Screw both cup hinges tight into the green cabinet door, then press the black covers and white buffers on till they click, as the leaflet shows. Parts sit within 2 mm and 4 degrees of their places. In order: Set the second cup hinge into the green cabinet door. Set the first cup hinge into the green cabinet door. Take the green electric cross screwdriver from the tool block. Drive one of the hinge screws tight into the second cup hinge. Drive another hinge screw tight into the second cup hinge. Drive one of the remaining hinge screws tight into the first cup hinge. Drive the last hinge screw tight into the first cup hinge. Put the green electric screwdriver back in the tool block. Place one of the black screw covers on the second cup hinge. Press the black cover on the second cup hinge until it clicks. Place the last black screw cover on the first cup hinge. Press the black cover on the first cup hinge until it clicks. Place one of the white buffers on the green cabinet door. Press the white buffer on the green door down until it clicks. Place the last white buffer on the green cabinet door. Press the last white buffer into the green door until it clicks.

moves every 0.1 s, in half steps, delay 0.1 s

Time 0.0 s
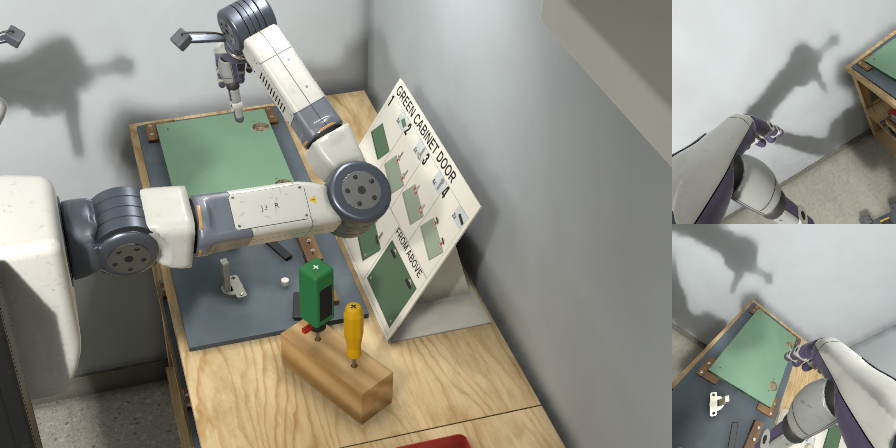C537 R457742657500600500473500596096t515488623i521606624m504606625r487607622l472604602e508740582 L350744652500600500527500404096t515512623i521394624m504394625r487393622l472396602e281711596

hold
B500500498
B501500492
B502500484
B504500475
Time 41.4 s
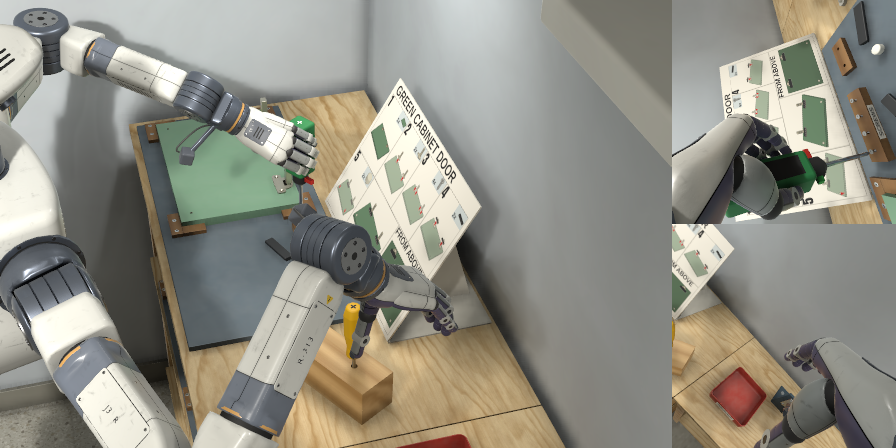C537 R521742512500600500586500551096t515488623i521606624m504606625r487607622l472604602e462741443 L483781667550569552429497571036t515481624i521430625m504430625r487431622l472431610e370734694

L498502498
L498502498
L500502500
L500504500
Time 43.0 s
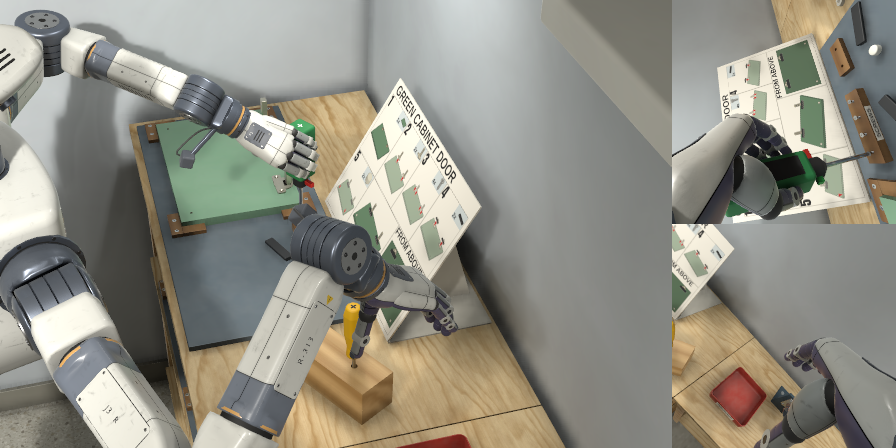C537 R521742512500600500586500551096t515488623i521606624m504606625r487607622l472604602e462741443 L483783667550569552429497571036t515481624i521430625m504430625r487430622l472431610e370735694

L500476498
L498472502
L496460513
L490448528
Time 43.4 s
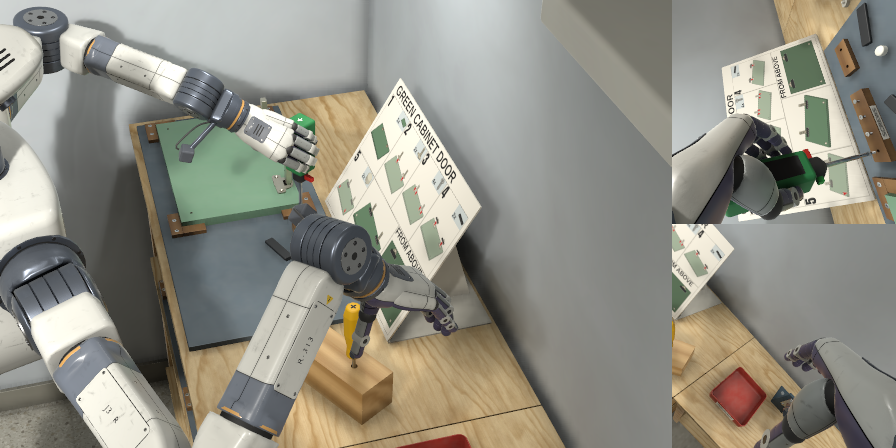C537 R521742512500600500586500551096t515488623i521606624m504606625r487607622l472604602e462741443 L483778667550569553429497571036t515481624i521430625m504430625r487430622l472431610e369732694

L482440554
L474436579
L467436599500498498500
L466442603
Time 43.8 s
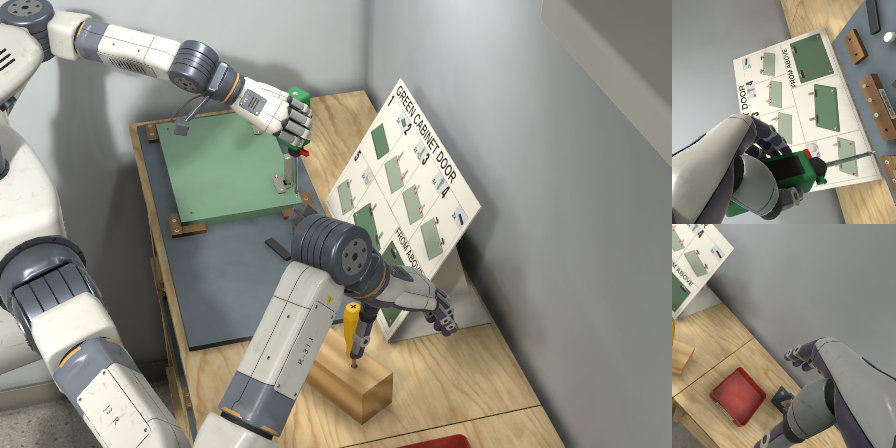C537 R521742512500600500586500551096t515488623i521606624m504606625r487607622l472604602e462741443 L480767678550569553429497571036t515481624i521430625m504430625r487430622l472431610e360727694

L465446607e447484498
L467452607
L465454609
L465458609
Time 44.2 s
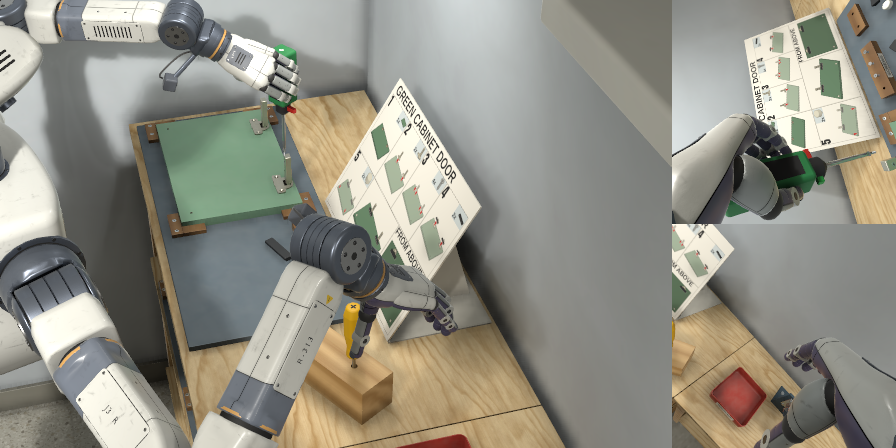C537 R521742512500600500586500551096t515488623i521606624m504606625r487607622l472604602e462741443 L474758696550569553429498570036t515481624i521430625m504430625r487430622l472431610e353726694

L464462613
L462468616
L464476613e498500500
L464480613e506500501
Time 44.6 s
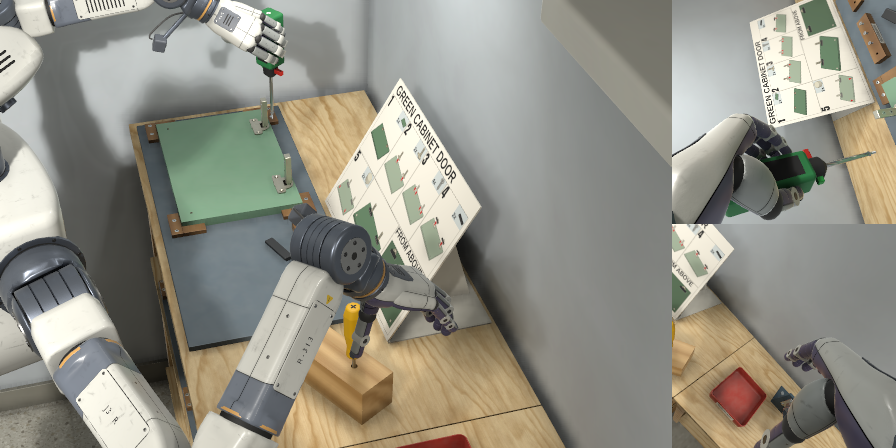C537 R521742512500600500586500551096t515488623i521606624m504606625r487607622l472604602e462740443 L467751718550569552429498570036t515481624i521430625m504430625r487430622l472431610e349727694

L464490615e512500500
L462502616e520506501
L465522611e526510500
L468544600500498498500e535518504
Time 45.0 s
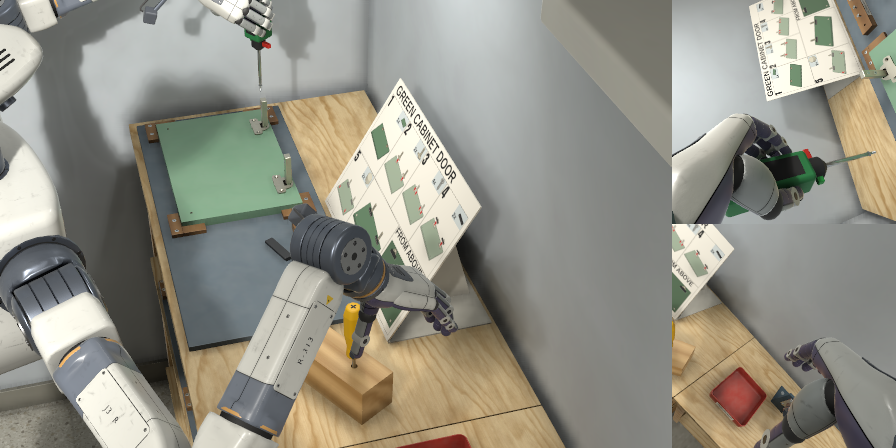C537 R521742512500600500586500551096t515488623i521606624m504606625r487607622l472604602e462741443 L459750743550569552429498570036t515481624i521430625m504430625r487430622l472431610e353728694

L475572581e533526503
L479592560
L489602532
L494594513
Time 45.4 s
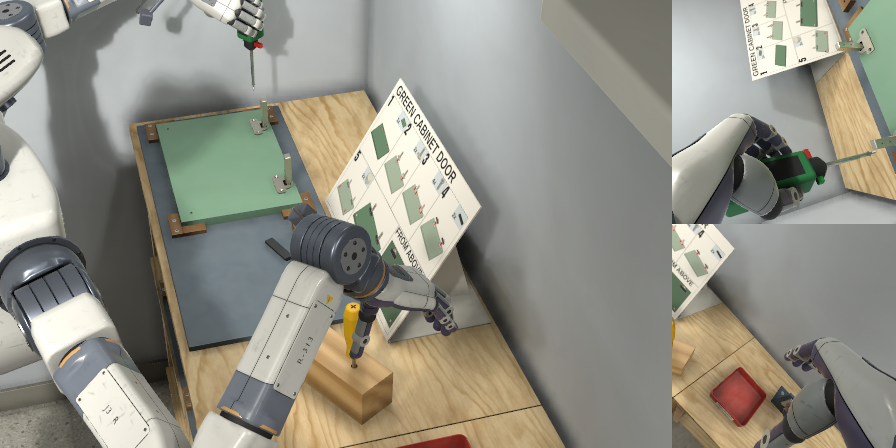C537 R521742512500600500586500551096t515488623i521606624m504606625r487607622l472604602e462741443 L455762757551569552429499570036t515481624i521430625m504430625r487430622l472431610e358732695

L498574500
L498552498
L500524498
hold
